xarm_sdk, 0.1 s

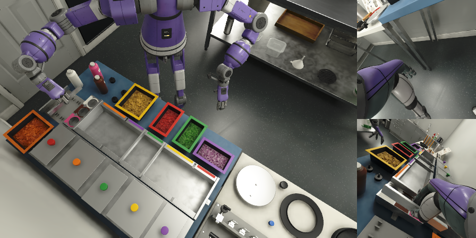R 282 -546 997, -1 -1 -100, 72 70 -2, 3, tips 16 39 123, 24 57 124, 6 56 124, -10 43 56. L 274 279 751, -25 0 -97, -97 1 25, 96, tips 15 12 123, 21 -106 124, 4 -106 125, -13 -107 122. Base. Camera 921 -136 1894, -43 11 -89, 19 98 3
right.set_servo_cartesian([282.1, -545.8, 997.2, -178.9, 0.0, 134.3])
right.set_gripper_position(25)
right.move_thumb(16.0, 38.5, 123.0)
right.move_index(23.6, 56.5, 124.3)
right.move_middle(6.4, 56.1, 124.3)
right.move_ring(-10.0, 42.8, 55.6)
left.set_servo_cartesian([273.7, 279.0, 750.8, 165.8, -0.1, -90.3])
left.set_gripper_position(850)
left.move_thumb(15.1, 12.0, 123.1)
left.move_index(21.1, -105.7, 124.2)
left.move_middle(4.0, -106.2, 125.3)
left.move_ring(-12.5, -106.9, 121.5)
base.move(0.0, 0.0, 0.0)

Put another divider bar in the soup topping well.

right.set_servo_cartesian([320.8, -502.2, 1000.2, -179.2, 0.1, 134.3])
right.set_gripper_position(0)
right.move_thumb(17.7, 56.5, 115.7)
right.move_index(22.0, 48.9, 122.0)
right.move_middle(5.6, 46.5, 119.4)
right.move_ring(-10.0, 42.0, 56.2)
left.set_servo_cartesian([273.2, 278.9, 750.3, 165.7, -0.1, -90.3])
base.move(0.0, 0.1, 0.0)
